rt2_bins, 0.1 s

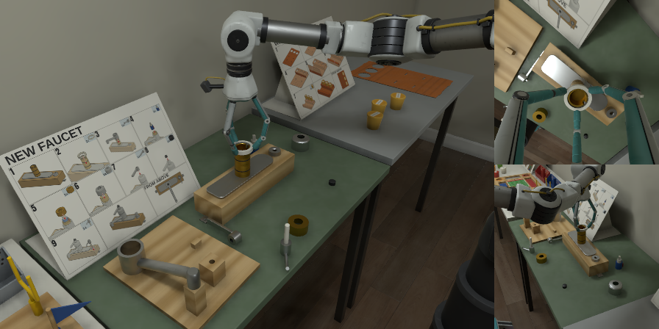R 632 -28 157, -1 -2 -100, 17 -98 1, 51, tips 0 -29 198, 28 18 199, -28 18 199. Base. Camera 31 667 718, 53 -64 -56, -77 -64 0

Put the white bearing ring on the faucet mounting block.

0 128 128 120 128 128 128 203 128 127 128 127 129 127 128 128 128 128 128 128
